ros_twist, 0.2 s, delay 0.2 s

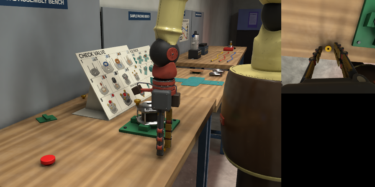R 421 214 28, 1 0 -100, -18 -98 0, 46. Base. Camera 424 967 390, 8 -96 -26, -100 -8 0

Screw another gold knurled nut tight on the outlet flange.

twist: {linear: {x: 0.005, y: 0.000, z: -0.001}, angular: {x: -0.02, y: 0.00, z: 0.01}}
gripper: {position: 0.006}
cmd_vel: {linear: {x: 0.000, y: 0.000}, angular: {z: 0.00}}
